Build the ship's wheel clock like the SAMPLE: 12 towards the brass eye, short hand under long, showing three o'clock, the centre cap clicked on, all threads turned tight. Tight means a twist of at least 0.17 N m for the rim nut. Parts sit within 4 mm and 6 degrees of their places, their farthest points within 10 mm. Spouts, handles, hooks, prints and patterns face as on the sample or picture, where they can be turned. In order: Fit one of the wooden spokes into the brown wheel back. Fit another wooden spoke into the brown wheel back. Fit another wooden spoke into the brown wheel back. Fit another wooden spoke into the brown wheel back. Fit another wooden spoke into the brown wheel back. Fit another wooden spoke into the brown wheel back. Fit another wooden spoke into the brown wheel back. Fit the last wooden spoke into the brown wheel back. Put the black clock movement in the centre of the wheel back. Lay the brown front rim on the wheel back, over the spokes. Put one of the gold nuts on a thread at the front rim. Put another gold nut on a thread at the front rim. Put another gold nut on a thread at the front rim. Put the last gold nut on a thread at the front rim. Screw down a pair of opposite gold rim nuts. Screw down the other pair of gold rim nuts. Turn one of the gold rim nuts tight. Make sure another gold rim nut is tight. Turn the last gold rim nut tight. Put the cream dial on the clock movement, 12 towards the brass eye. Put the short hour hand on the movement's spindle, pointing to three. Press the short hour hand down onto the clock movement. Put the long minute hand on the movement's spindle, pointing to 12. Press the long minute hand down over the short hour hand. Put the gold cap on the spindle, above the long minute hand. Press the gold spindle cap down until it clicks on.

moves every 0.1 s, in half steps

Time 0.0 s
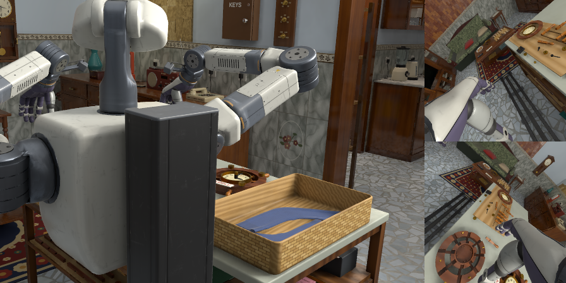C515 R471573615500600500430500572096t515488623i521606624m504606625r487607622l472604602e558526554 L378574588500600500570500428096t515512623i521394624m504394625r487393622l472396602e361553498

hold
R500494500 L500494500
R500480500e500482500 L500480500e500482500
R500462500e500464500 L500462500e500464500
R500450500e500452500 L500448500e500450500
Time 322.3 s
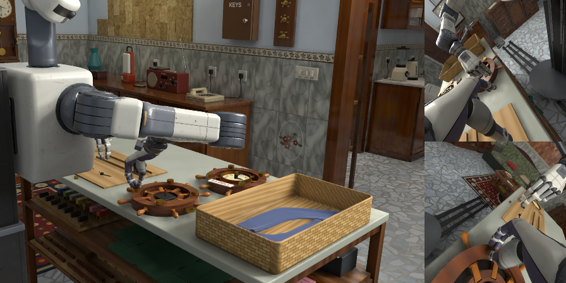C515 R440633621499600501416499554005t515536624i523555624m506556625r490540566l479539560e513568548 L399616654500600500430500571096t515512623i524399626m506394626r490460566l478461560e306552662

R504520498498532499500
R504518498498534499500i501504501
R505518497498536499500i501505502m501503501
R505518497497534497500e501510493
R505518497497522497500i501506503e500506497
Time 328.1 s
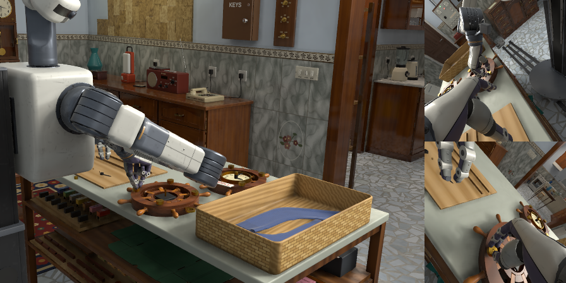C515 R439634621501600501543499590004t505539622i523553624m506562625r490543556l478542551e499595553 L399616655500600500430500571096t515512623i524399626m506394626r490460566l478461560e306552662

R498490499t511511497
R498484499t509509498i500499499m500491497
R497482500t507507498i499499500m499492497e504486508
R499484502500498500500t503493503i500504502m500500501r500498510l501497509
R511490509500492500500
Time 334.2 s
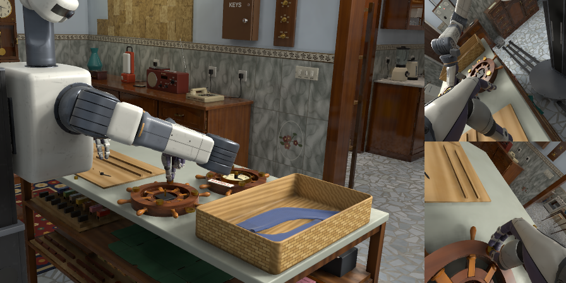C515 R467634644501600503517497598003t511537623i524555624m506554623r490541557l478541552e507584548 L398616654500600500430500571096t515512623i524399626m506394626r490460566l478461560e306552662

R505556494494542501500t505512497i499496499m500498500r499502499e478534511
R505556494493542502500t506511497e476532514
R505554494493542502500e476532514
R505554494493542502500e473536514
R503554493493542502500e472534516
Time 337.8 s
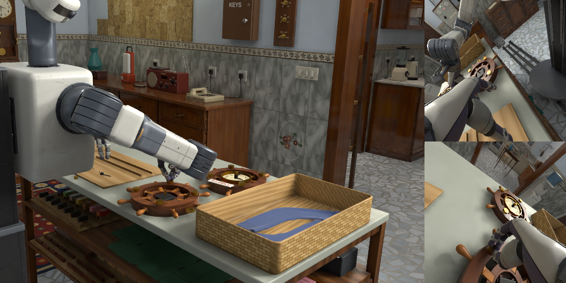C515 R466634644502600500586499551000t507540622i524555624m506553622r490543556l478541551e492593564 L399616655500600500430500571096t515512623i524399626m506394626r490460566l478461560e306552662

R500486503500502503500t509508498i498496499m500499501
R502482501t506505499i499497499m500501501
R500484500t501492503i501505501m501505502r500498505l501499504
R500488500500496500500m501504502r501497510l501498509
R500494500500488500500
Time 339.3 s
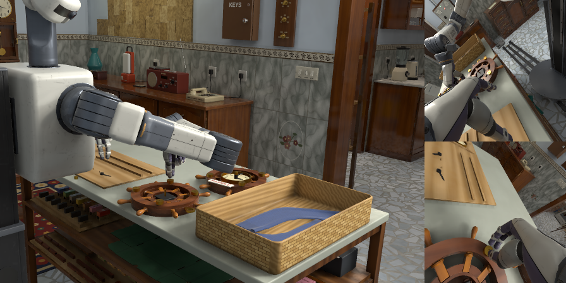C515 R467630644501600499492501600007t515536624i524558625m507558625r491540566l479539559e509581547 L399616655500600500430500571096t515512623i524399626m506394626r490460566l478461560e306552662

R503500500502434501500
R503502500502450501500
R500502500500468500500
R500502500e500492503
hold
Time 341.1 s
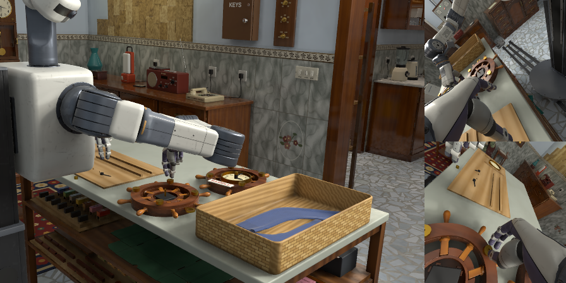C515 R467630644501600500456500590007t515536624i524558625m507558625r491540566l479539559e511578547 L399616655500600500430500571096t515512623i524399626m506394626r490460566l478461560e306551662

R501516498
R501520498
R501520498500502500500
R500516500500512500500
R498516499500524500500
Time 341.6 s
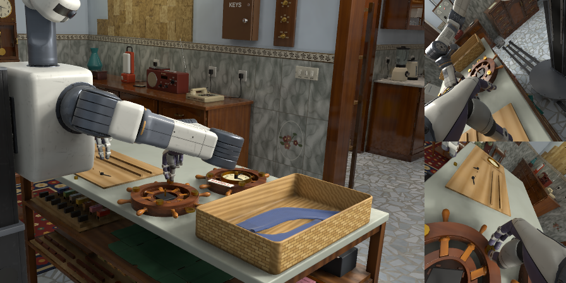C515 R467633644501600500459500591006t514536624i524558625m506557624r491540566l479539559e510580547 L399616655500600500430500571096t515512623i524399626m506394626r490460566l478461560e306551662

R501516498500532500500
R503516497499534502500m500502502
R503516497497534500500t502500500
R501516496497532500500t503500501m500503503
R500516497497522500500
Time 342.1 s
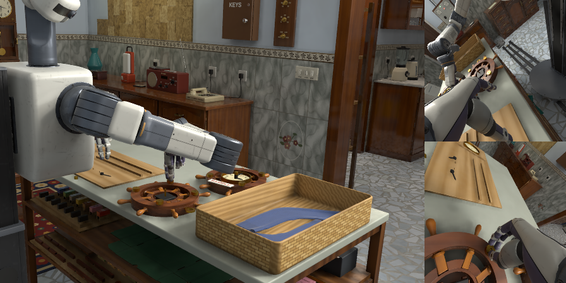C515 R467633644501600501485499599006t513536624i524558625m506556624r491540566l479539559e509582546 L399616654500600500430500571096t515512623i524399626m506394626r490460566l478461560e306551662

Rm500504503
Rt504500500
hold
Rm500505503
Rt504500500
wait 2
Rm500506504
hold
R503518497497502500500
R504528495497514500500m500507504
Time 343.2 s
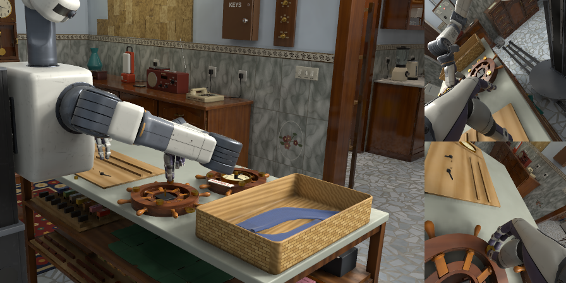C515 R467633644501600501489499599007t516535624i524558625m506556625r491540566l479539559e509583546 L399616654500600500430500571096t515512623i524399626m506394626r490460566l478461560e306551662

R502536494497530500500
R503546493497538500500t501501500e486532502
R503554493496540502500m500508504e483534502
R503556493495542503500m501508505e481536505
R503556493495542503500
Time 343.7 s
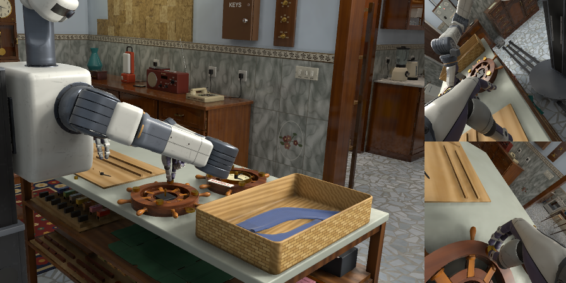C515 R467633644501600503517497598006t513536624i524558625m506558624r491540566l479539559e507587548 L398616654500600500430500571096t515512623i524399626m506394626r490460566l478461560e306551662

R503556493493542502500t505500501
R503556493492542504500t506499501m500507506
R503556493492542504500t507499501
R502556491493542505500t509499501
R502556491493542505500t510500501
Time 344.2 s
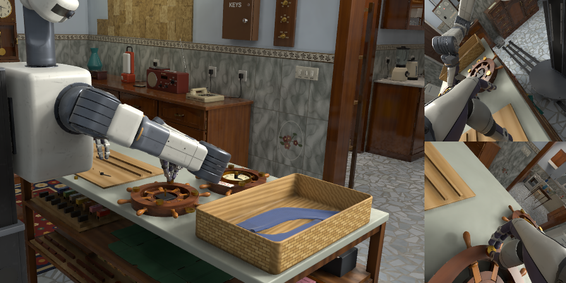C515 R467633644502600503549496587007t510536624i524558625m507558624r491540566l479539559e502591552 L398616654500600500430500571096t515512623i524399626m506394626r490460566l478461560e306552662

R500556490493542505500t511500501
R500558490492528504500t512500501m500507507
R500558490492514504500t513500501
Rt513500501m499506507
Rt512500500m499506506
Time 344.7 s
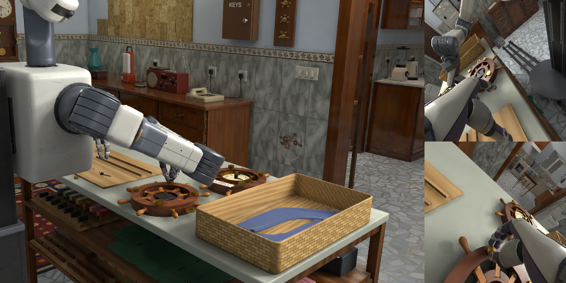C515 R467633644503600503565496576008t514535625i524558625m507559625r491540566l479539559e498594556 L398616654500600500430500571096t515512623i524399626m506394626r490460566l478461560e306552662

hold
Rm500505506
hold
hold
Rt499501500
Rt498501500m500508507
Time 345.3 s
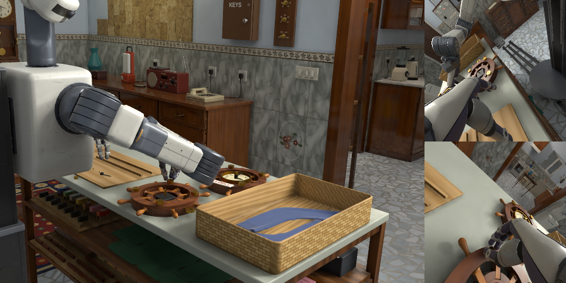C515 R467633645503600503565495576007t525535625i524558625m506556624r491540566l479539559e498594556 L399616654500600500430500571096t515512623i524399626m506394626r490460566l478461560e306552662

R500556484t496501500m500508507
R498546486t495501500e499508492
R498532490t494501500m500508507
R498518493t492501500m500508507
R500506497t491501499
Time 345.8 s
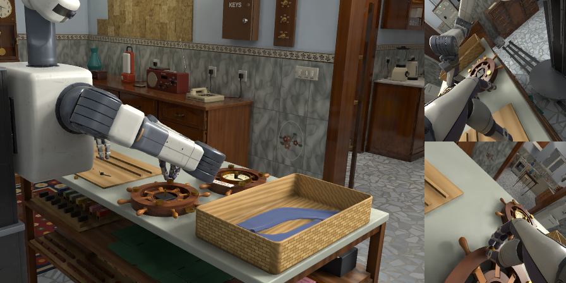C515 R467633645502600501565498576007t517536625i524558625m506558627r491540566l479539559e498592557 L399616654500600500430500571096t515512623i524399626m506394626r490460566l478461560e306552662

R498500499t493502499
R500494500t498500500
R500492500t501499500m501506502
R502494501m501501498
Rm500495495
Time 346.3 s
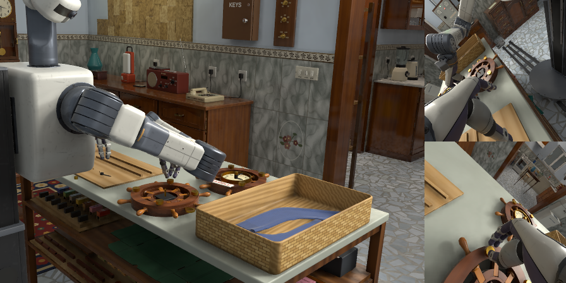C515 R467631644501600500565500576009t514536624i524558625m507563629r491540566l479539559e498592558 L399616655500600500430500571096t515512623i524399626m506394626r490460566l478461560e306552662

Rm500495496
R500500500 L500500500
R500500500m500498499
R498498499
R500496497
R500494497502500501500
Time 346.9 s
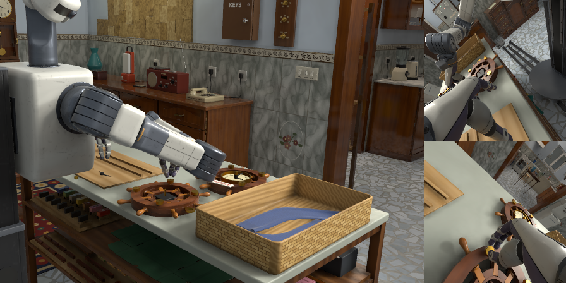C515 R466630644501600500565500576007t515536624i524558625m507558625r491540566l479539559e498591557 L399616655500600500430500571096t515512623i524399626m506394626r490460566l478461560e306551662

R500496497
hold
hold
hold
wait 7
R500498500t500493500i500507500m500507500
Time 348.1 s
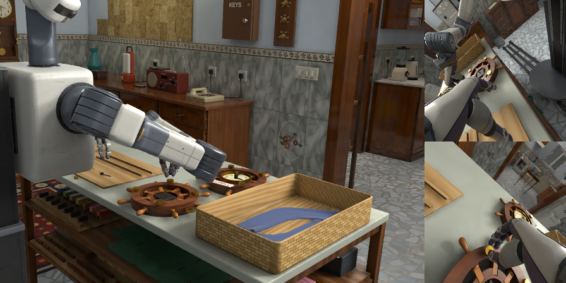C515 R466630644500600500565500576008t515535624i524558625m507558625r491540566l479539559e498591557 L399616655500600500430500571096t515512623i524399626m506394626r490460566l478461560e306551662

R500488500t500481500i500518500m500519500
R500476500t500479500i500520500m500520500
R500470500i500515500m500514500
R500470500
R500480500
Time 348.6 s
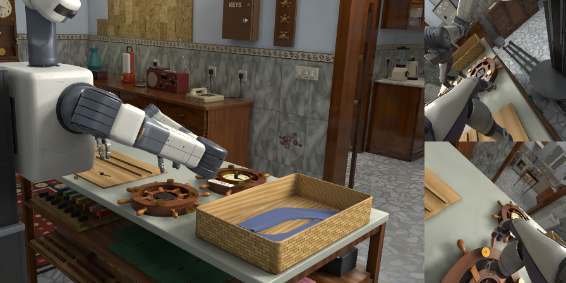C515 R466624644500600500565500576051t514514624i524580625m507580625r491540566l479539559e499589558 L399616655500600500430500571096t515512623i524399626m506394626r490460566l478461560e306551662

hold
hold
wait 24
B500508500
B500522500
B500538499
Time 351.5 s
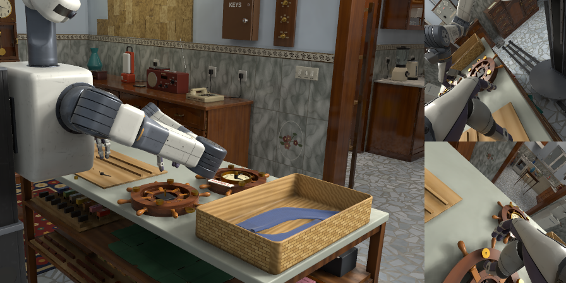C515 R465623645500600501565500576052t514513624i524581625m507580625r491540566l479539559e497589561 L398615656499600500430499571096t515512623i524399626m506394626r490460566l478461560e304551664

B500550499
B500557499
B499557500
B499549500
B500537499
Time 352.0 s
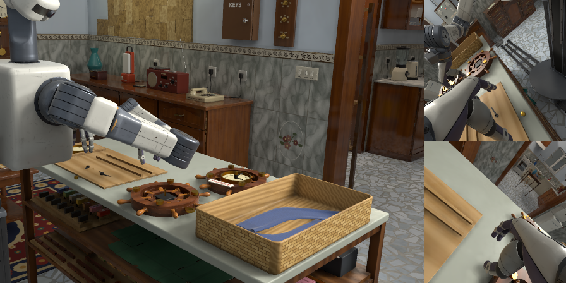C515 R445623665500600500565500576052t514513624i524581625m507580625r491540566l479539559e478589579 L377616676500600500430500571096t515512623i524399626m506394626r490460566l478461560e285551683

B501521499
hold
hold
hold
hold
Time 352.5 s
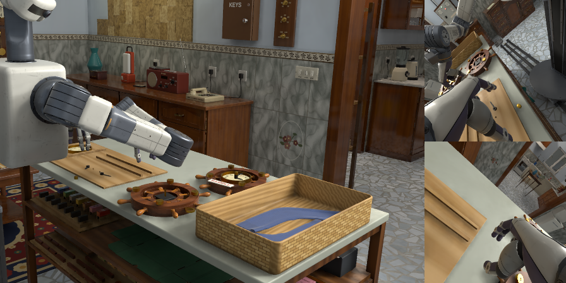C515 R442623668500600500566500575052t514513624i524581625m507580625r491540566l479539559e474589583 L375616679500600500430500572096t515512623i524399626m506394626r490460566l478461560e282551687

hold
hold
hold
R501500498
hold
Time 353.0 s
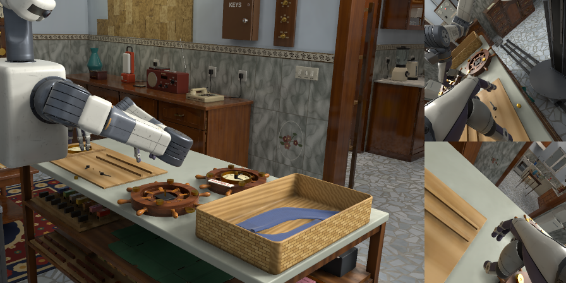C515 R442623669500600500566500576052t514513624i524581625m507580625r491540566l479539559e474589583 L375616680500600500430500572096t515512623i524399626m506394626r490460566l478461560e282551687

hold
hold
hold
Li499495499r500501503
Lm499500500r500503518l502503509
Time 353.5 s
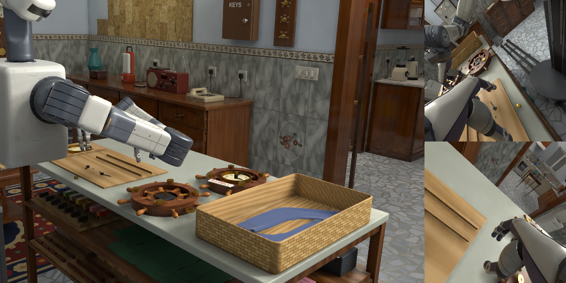C515 R442623669500600500566500576052t514513624i524581625m507580625r491540566l479539559e474589583 L375616680500600500430500572096t515512623i523397625m506394626r490460567l478461560e282551687

Li498497499m498500500r497482546l500494533
Lr497443551l496465547
Lr497439533l490437532
Lr500456508l492446509
Lr501481498l498472494
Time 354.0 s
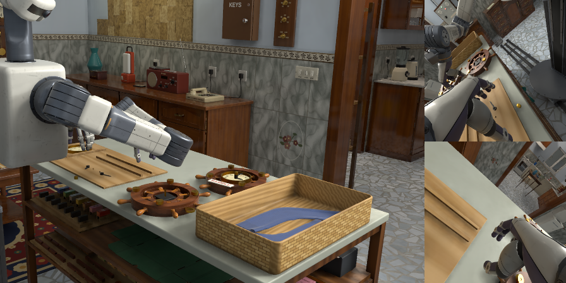C515 R442623669500600500566500576052t514513624i524581625m507580625r491540566l479539559e474589583 L375616680500600500430500572096t515512623i522394624m504394626r487402623l471407608e282551687

Lr501491498l501489495
R500494500t501491500i500509500m500510500 L499500507500498500500
R500480500t501479500i500520500m500521500 L496502520500492500500l500494497
R500456500t501479500i499521500m500524500 L495506545500482500500
R500422500t500484498 L493512576502470501500
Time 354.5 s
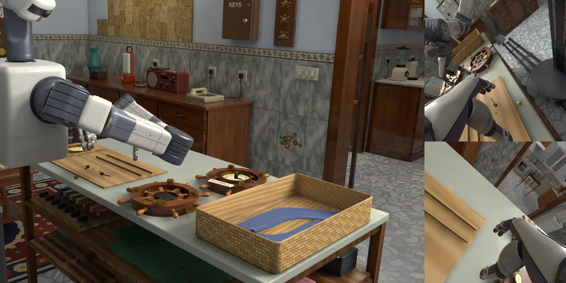C515 R442620669500600500566500576090t515494625i524600625m507600626r491540566l479539559e475588584 L374616684500600500426500567096t515512623i522394624m504394626r488393622l472396602e281552686

R509400492i500506499e520442514 L488516604503458503500
R528400471e539426490 L487518621503452503500
R552420445500502500500e552438455 L487518628502450501500
R576452422500504500500e557464420 L488516629502448501500
R587482408 L488516626503448503500t500486501i499509501m500509499r500510500l500507504
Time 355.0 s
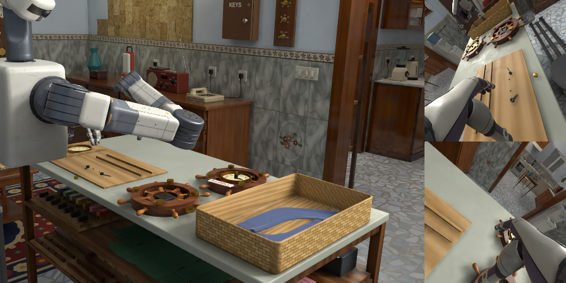C515 R451599659500600501566499575096t515488623i524606624m507606626r491540566l479539559e484574577 L370621713498600500406498533096t515512623i522394624m504394626r488393622l472395602e281552686

R591496406499502502500 L488518626502450504500t500484501i499512501m500512499r500512500l500509505
R590500408499502502500 L487518628502450504500t500486501i500513501m500512500r500512500l500508504
R591500406 L487518631502448504500t500488500i500511500m500513501r500512500l500510504
R589500405498502499500e520488370 L488518629503448503500t500487500i500511500m500512500r500512500l500510503e544492528
R588500407498504499500e512482371 L488518626503450503500t500488500i500510500m500512500r500512500l500510502
